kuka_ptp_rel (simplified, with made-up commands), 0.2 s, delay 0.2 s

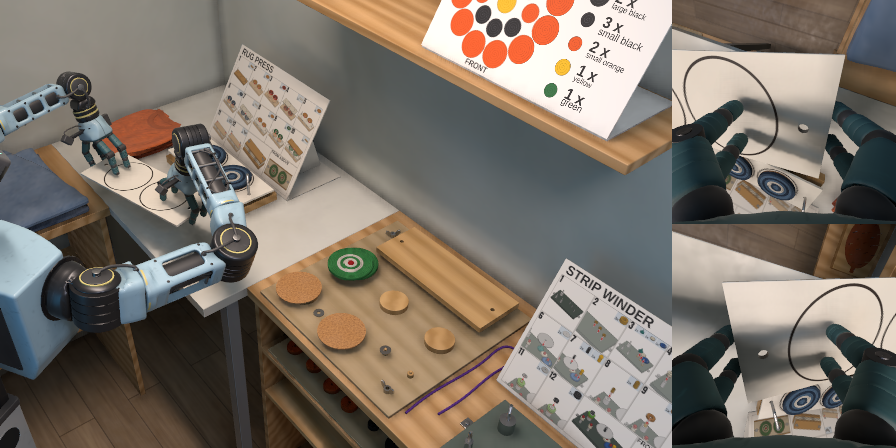R joints 80 37 -65 90 87 -91 -25, 538 -114 150, 12 28 -95, 24 92 30, 80, tips 19 -49 131, 19 47 132, -19 46 131, -19 -50 131. L joints 95 22 -88 46 -72 91 100, 611 144 149, -4 -31 -95, 25 92 -31, 77, tips 19 47 131, 19 -46 131, -19 -46 131, -19 48 131. Torso joints 609. Base. Camera -681 -984 1257, 73 28 -63, 37 -93 1

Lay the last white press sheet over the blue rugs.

R: PTP_REL {A1 0.00, A2 0.12, A3 0.04, A4 0.26, A5 0.02, A6 -0.02, A7 0.13}
R: GRIP(78.0)
L: PTP_REL {A1 0.05, A2 0.25, A3 0.01, A4 0.48, A5 0.00, A6 -0.05, A7 0.23}
L: GRIP(73.6)
SET_base({forward 33.9, left 10.9, turn_left -1.79})
